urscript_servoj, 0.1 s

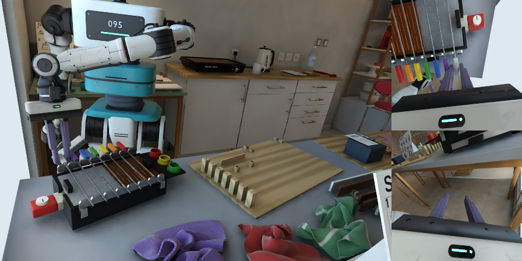R joints -27 13 -11 97 -94 45 -72, 298 -33 676, 42 82 -39, 71 -56 -43, 50. L joints 89 -8 -107 69 -95 79 118, 476 -73 843, 14 11 -98, 62 -78 1, 19. Torso joints 366. Base. Camera 1137 244 1241, -92 8 -38, 4 99 11
servoj([-0.4781, 0.2233, -0.1990, 1.6869, -1.6445, 0.7899, -1.2595]) # right
rq_move(155) # right
servoj([1.5482, -0.1469, -1.8597, 1.2027, -1.6555, 1.3701, 2.0510]) # left
rq_move(218) # left
set_torso([0.366])
set_base([0.000, 0.000, 0.0000])

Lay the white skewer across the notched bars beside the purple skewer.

servoj([1.5570, -0.1438, -1.8530, 1.2088, -1.6496, 1.3772, 2.0506]) # left
rq_move(204) # left
